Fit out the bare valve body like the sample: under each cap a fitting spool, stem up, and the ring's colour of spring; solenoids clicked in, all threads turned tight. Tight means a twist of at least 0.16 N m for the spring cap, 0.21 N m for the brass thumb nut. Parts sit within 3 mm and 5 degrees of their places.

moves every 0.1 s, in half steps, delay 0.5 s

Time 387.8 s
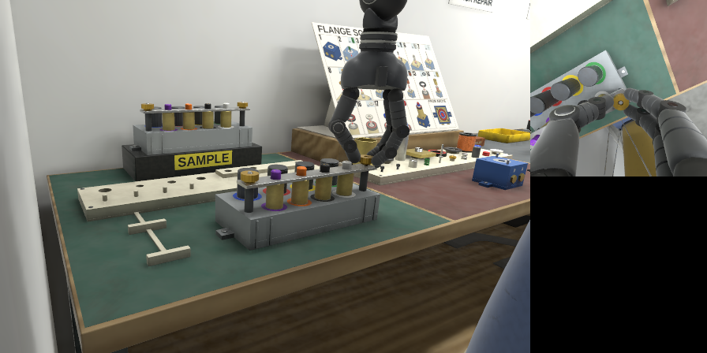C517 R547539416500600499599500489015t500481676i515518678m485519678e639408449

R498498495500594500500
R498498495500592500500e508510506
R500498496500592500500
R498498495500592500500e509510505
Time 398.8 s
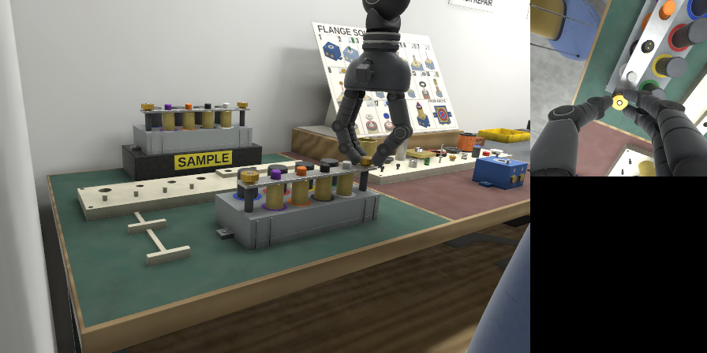C517 R548539415500600500421501561015t500479677i515516677m485518678e641415453

R499498497500408500500i500503500m500502500
R499498497500408500500m500502500e503498499
R498498499500408500500i500502501
R498498499500408500500e503500499
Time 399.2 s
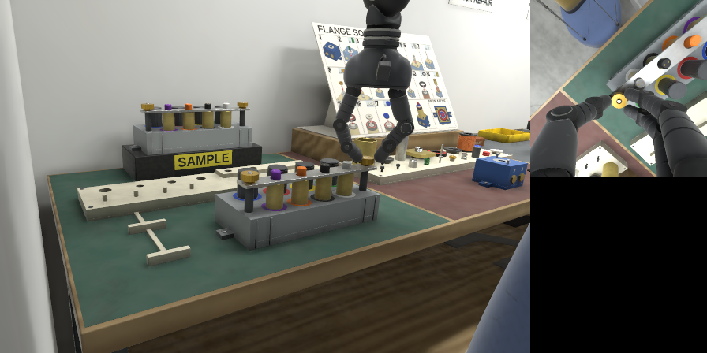C517 R548538416500600500401500516021t500476677i515519677m485520678e642413452

R498498499500406500500
R497498496502406501500t500500501e502496496
R497498496502408501500
R497496496500408500500e501498498
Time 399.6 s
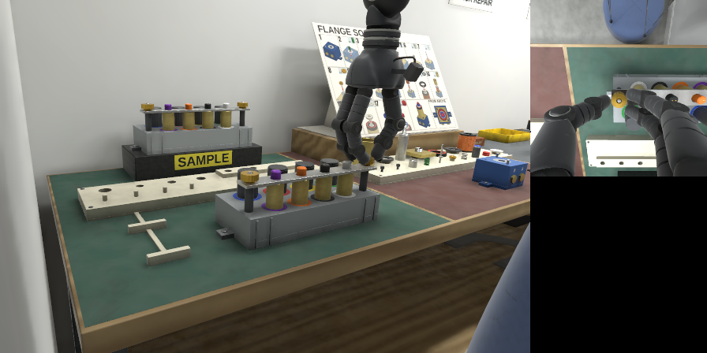C517 R548538416500600499415500447025t500475676i515522677m485522678e642412451

R496496498500406500500
R497498496502408501500i500501500e502496496
R497498496500408500500
R497496496500406500500e499496497
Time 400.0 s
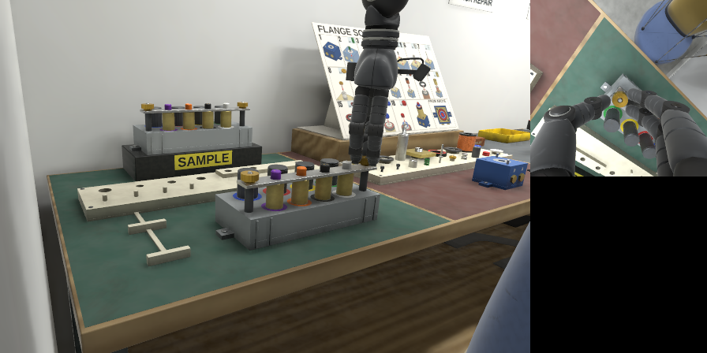C517 R548538416500600499471499404025t500475676i515523678m485523678e642411451

R498498495500408500500
R498498495502408501500e501498498
R498498495502408501500
R498498495500408500500e501498498
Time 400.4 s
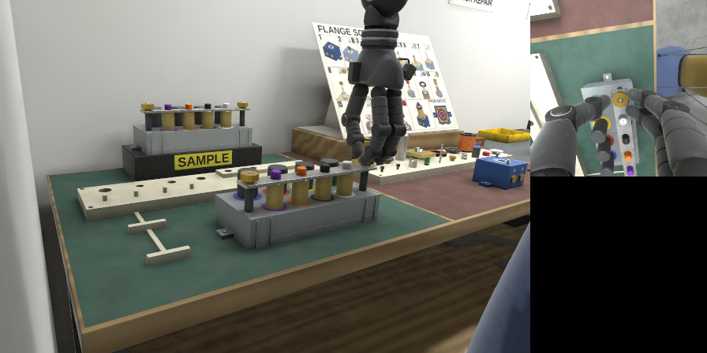C517 R547538416500600499541500409026t500475677i515523678m485523678e641410450

R498498495500406500500
R500496496500406500500e502496496
R500498496500408500500
R500498496500408500500e504498497
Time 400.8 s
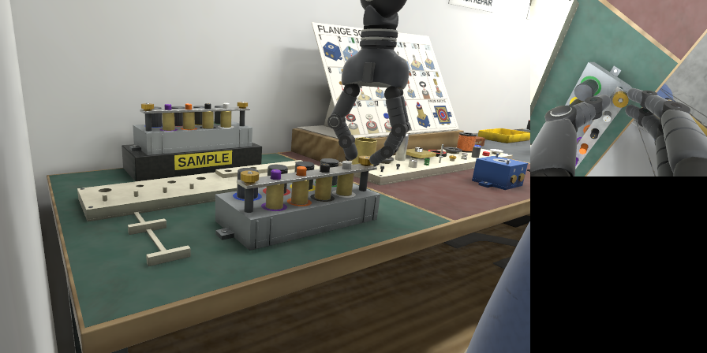C517 R547538416500600499591500458026t500475677i515524678m485523678e640408449

R502498496500408500500
R501496498502406501500e506496497
R499496497502408501500
R500498496500408500500e504498497
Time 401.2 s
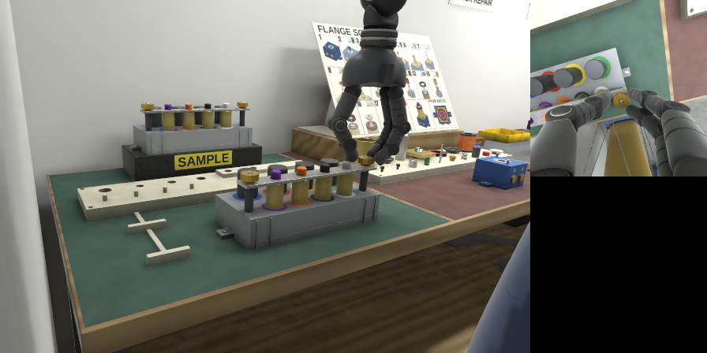C517 R547538415500600499596500528026t500475677i515524678m485523678e639406448

R502500496500406500500
R503500499500410500500e505500498
R503502499501422498500
R500502496501438498500
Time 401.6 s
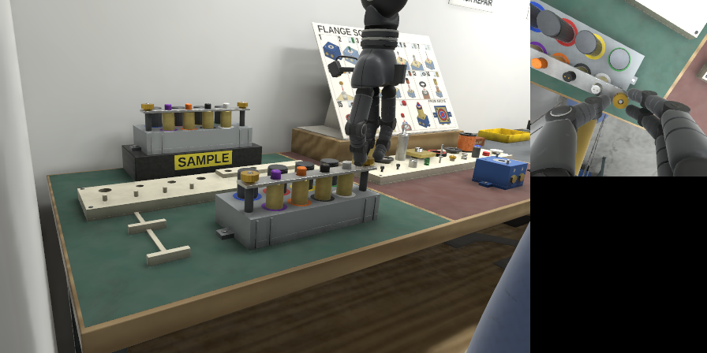C517 R547538415500600500554500584026t500475677i515524678m485523678e639405447

R500500496500466500500
R499498497
hold
R499498497500500500500
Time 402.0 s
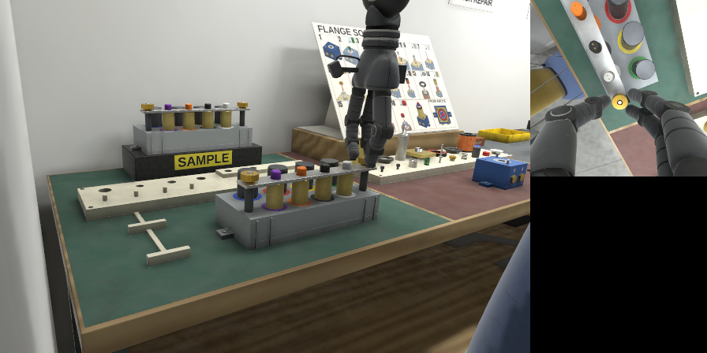C517 R547539415500600499486500599026t500475677i515524678m485523678e640404447

hold
hold
R499498497500502500500t500506500i500494500m500495500
hold
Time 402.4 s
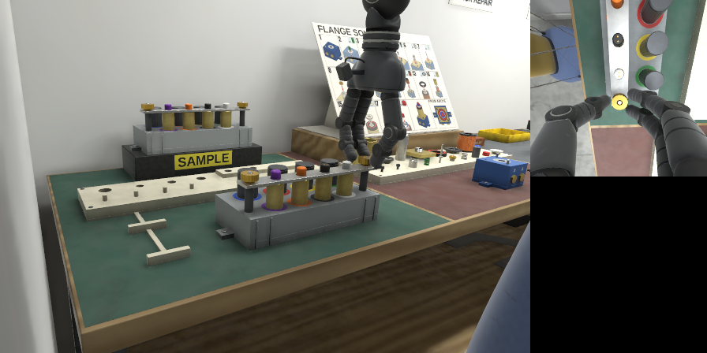C517 R547539415500600500458500591026t500475677i515524678m485523678e639404447

R499498497500504500500t500506500
R499498497500506500500t500500499i500494500m500500499
R499498497500508500500i500498500
R499498497500510500500t500507498i500496499m500495499
R499498497500518500500t500512496i500495497m500492498e501500498
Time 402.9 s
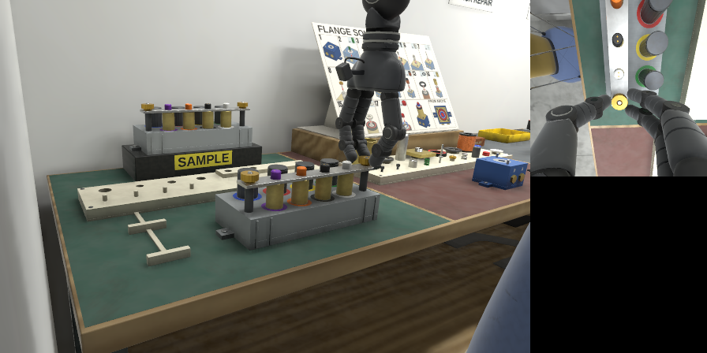C517 R547539415500600499459501591022t500477677i515522678m485521678e639404447

R497498496501532498500t500510497i500496498m500494499
R497498496502558501500t500510497i500495498m500494498
R496498498502580501500i500494498m500493498e506510505
R496498498500592500500t500510497m500492498
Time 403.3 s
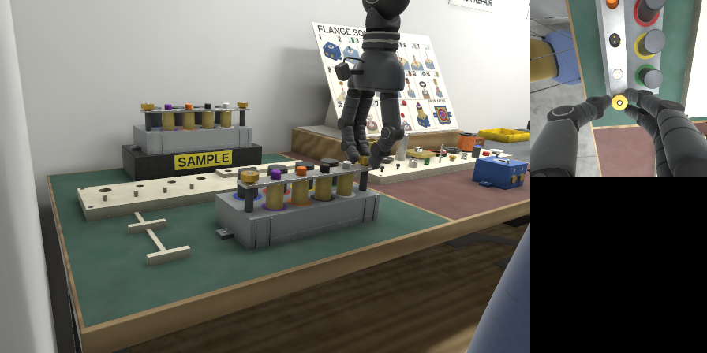C517 R547539415500600499463501593020t500477677i515518679m485521678e639404447

R496496498500592500500t500511496i500493497m500491497e503510506
R496496498500594500500t500512496i500492497m500490497
R496498498500594500500e504510505
R496498498500594500500
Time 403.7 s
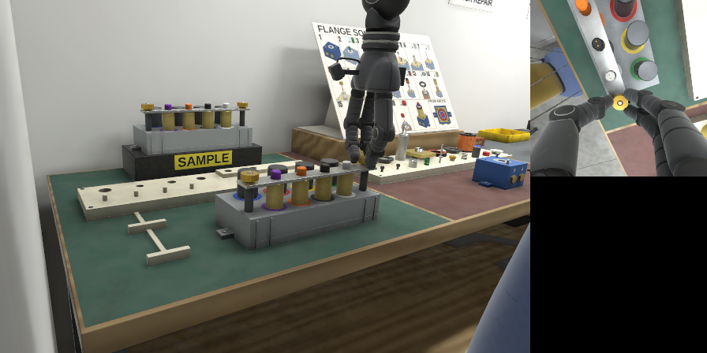C517 R547539415500600500497500600016t500480677i515517678m485520678e639405447

R496496498502592501500e506510505
R498498499500592500500
R499498497500592500500e508510506
R499498497500594500500
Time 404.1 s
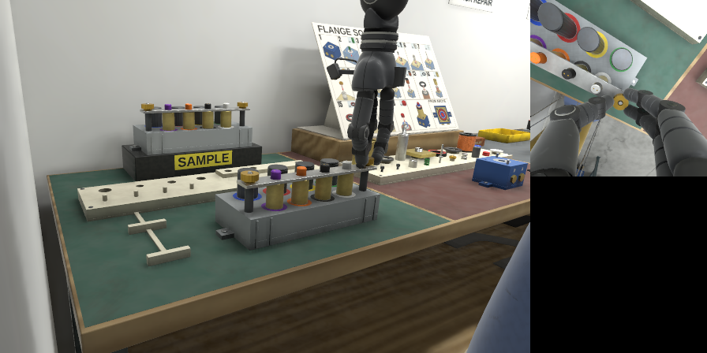C517 R547539415500600499564500577015t500481677i515517678m485520678e639406448

R499498497500594500500e506508505
R499498497500594500500
R500498496500592500500
R500496496500592500500e509510505
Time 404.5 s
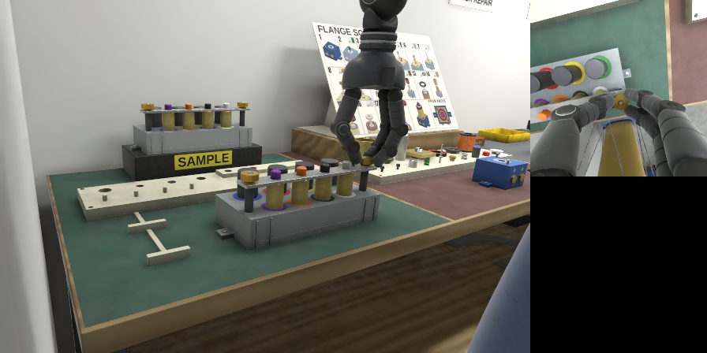C517 R547540416500600499599500516015t500482677i515518678m485520678e639408449

R500498496500594500500
R498498495500592500500e507508504
R498496495500592500500
R498498495500594500500
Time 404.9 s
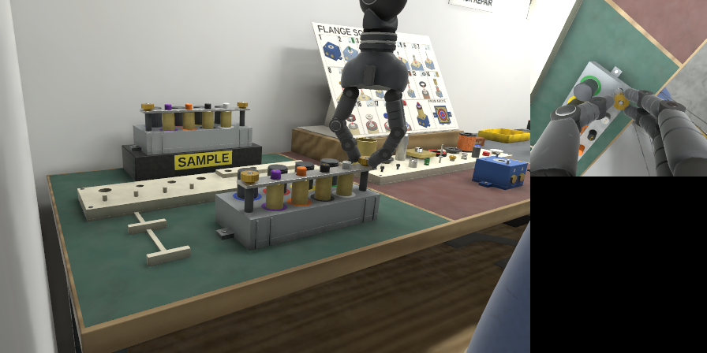C517 R547540416500600499585500447014t500482677i515518678m485519678e640409450

R498498495500594500500e507510504
R498496495500592500500
R498498495500592500500e506510505
R497498496500592500500
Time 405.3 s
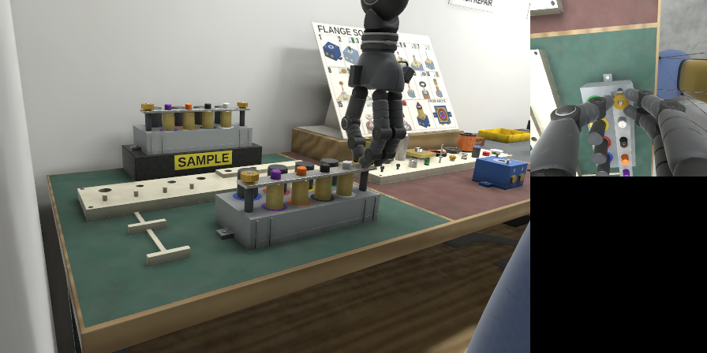C517 R547540417500600499529499404014t500481677i515518678m485519678e641410450

R497498496500594500500e507510504
R497498496500594500500
R496496495500592500500e506510505
R496498495500594500500
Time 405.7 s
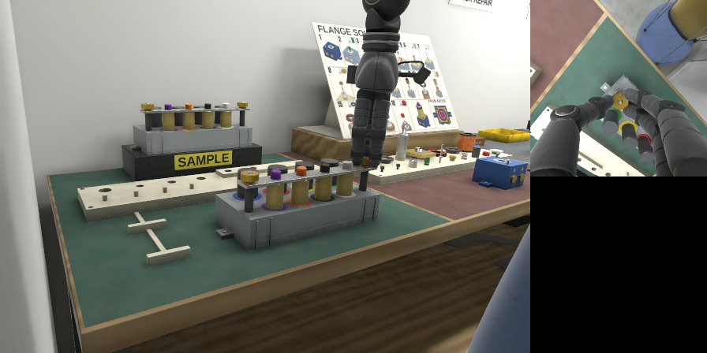C517 R548540416500600499459500409014t500481677i515517678m485518678e641412451

R496498495502594501500e506508505
R497496496502592501500
R497498496500592500500e507508504
R495498497499590502500
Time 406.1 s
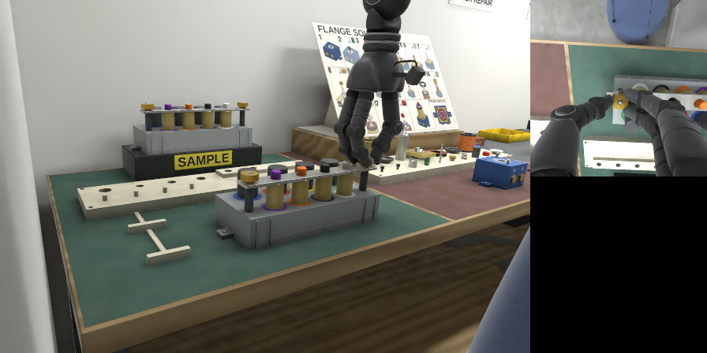C517 R548540416500600499409500459014t500481677i515517678m485518678e641413452

R496496498502562501500
R496498498502524501500
R496498498
hold
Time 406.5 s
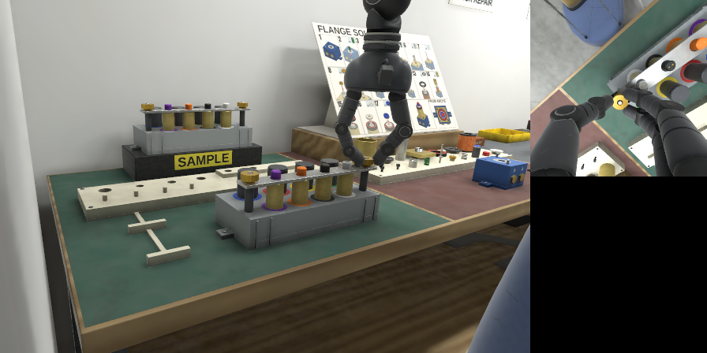C517 R548540415501600500404501529014t500480677i515517678m485518678e641414452

Rt500511496i500494498m500493498
R496496498t500504498i500497499m500497499
R496492498500498500500t500499500i500501500m500501500
R498490499500480500500t500498500i500502500m500502500e511496497
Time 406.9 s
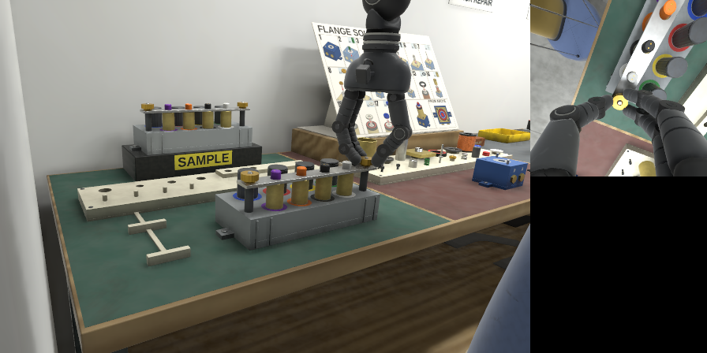C517 R548540415500600500421500562014t500480677i515516678m485518678e641415453

R498490499500456500500t500498500i500503500m500503500e511494497
R499492497500434500500t500497500i500504500m500504500e510498498
R501496498500418500500t500497499i500505500m500504500e509500500
R500498500500410500500
R500498500500408500500t500500499e507498499
R500498500500406500500
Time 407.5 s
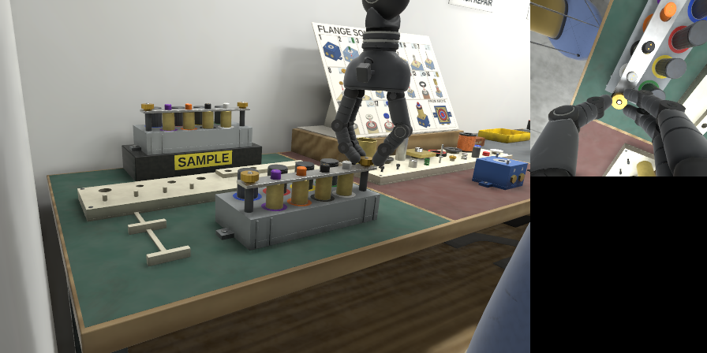C517 R548539415500600499418501557018t500477678i515518678m485519678e641414452

R499496497502408501500e505498498
R499498497500408500500
R498498499500408500500e504498497
R496500498500408500500
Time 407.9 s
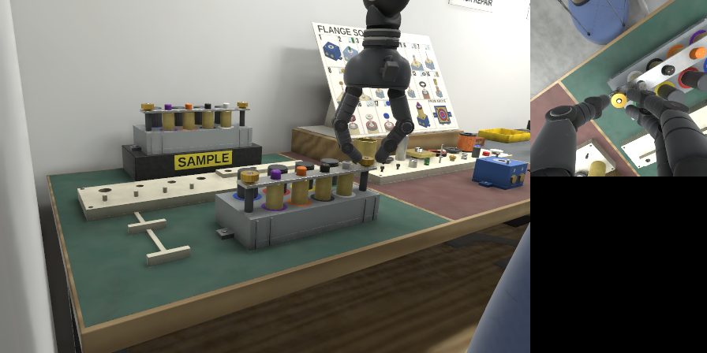C517 R548538416500600499400500502026t500474677i515522678m485523678e642413452

R497498496500408500500e501498498
R496498498500408500500
R496496498502408501500e501496498
R497496496502408501500
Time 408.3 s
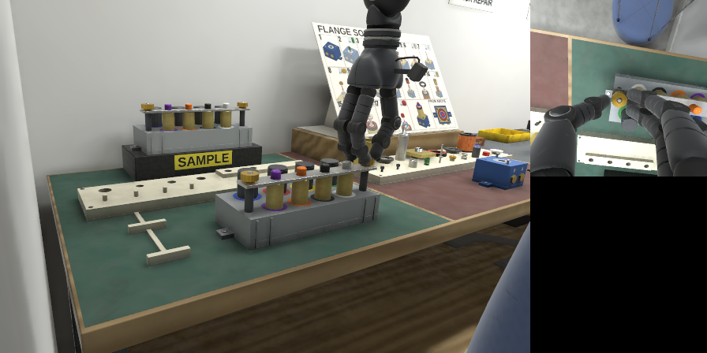C517 R548538416500600499424499435026t500474677i515523678m485524678e642412451

R498496495500406500500e502496496
R497498496500408500500
R497498496502408501500e501498498
R497498496502406501500
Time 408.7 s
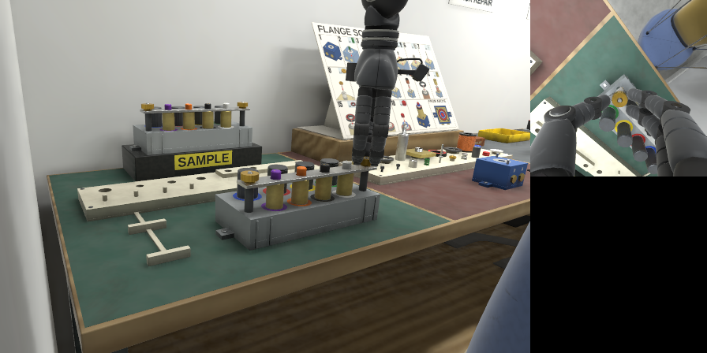C517 R547538416500600499485499401026t500475677i515523678m485524678e641411451

R498498495500408500500e502496496
R498498495500408500500
R498498495500408500500e501496498
R500498496500408500500
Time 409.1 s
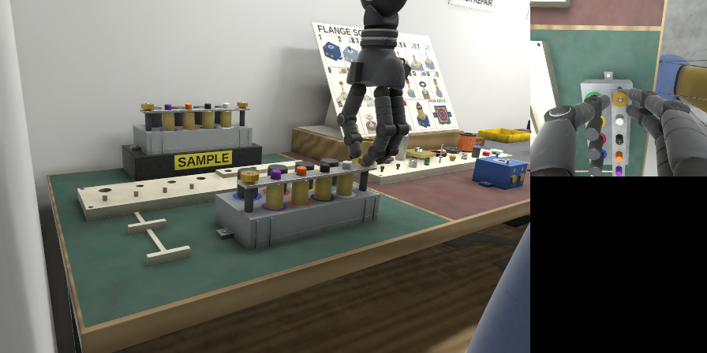C517 R547538416500600499553499415026t500475677i515523678m485524678e641409450

R500498496502406501500
R500500496502408501500e502498496
R500502496500418500500
R499504497500432500500
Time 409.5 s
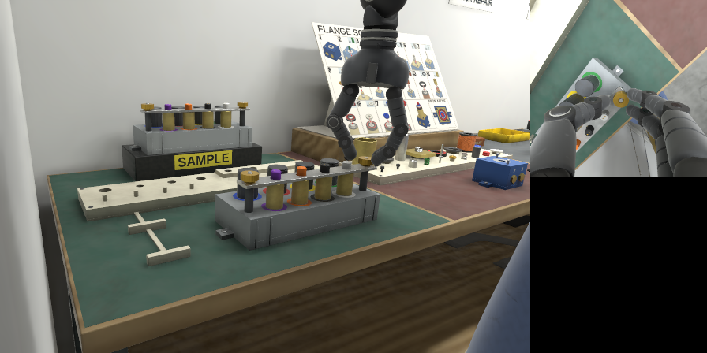C517 R546538416500600499596500471026t500475677i515523678m485524678e640408449

R499502497500458500500
R499500497500484500500
hold
hold
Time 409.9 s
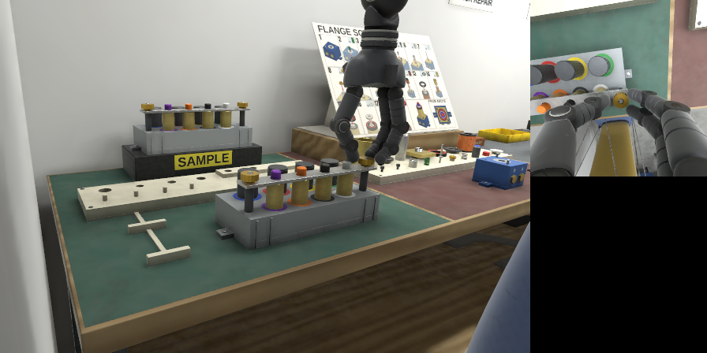C517 R547539415500600500591501541026t500475677i515523678m485524678e639407448

Rt500502500i500498500m500497500
R499496497501502498500t500504500i500495500m500495500
R499496497501504498500t500504500m500495500e501496498
R499498497500506500500t500504500i500495500m500494500e505498498
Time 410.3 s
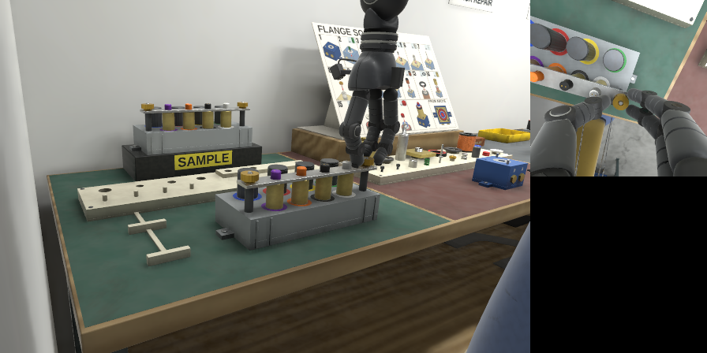C517 R547540415500600499572501569026t500475676i515523678m485524678e639407449

R499498497500508500500t500504500i500495500m500500499
R499498497502512501500t500499500i500499500m500498499
R497498496502520501500t500509496i500493497m500491496
R497498496500530500500t500517492i500487494m500483494
R497498496500556500500t500520491i500485493m500482493
